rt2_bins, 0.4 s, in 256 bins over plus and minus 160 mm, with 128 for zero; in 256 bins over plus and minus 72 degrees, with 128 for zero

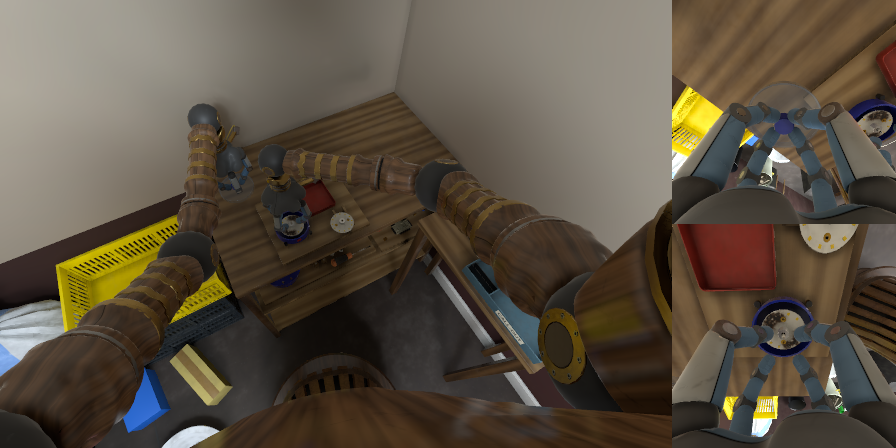R 659 30 103, 0 -1 -100, -87 49 0, 48, tips 0 -34 179, 33 0 179, 0 33 179, -33 0 179. L 813 193 129, 0 -1 -100, 31 -95 1, 24, tips 0 21 178, 22 0 177, 0 -22 178, -22 1 177. Camera 105 -12 1009, 48 -10 -87, -20 -98 0

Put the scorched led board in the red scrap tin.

0 128 128 126 128 128 128 192 128 128 128 128 128 128 128 128 128 128 128 128 128 127 128 128 128 128 243 128 130 129 130 128 130 128 126 130 126 128 129
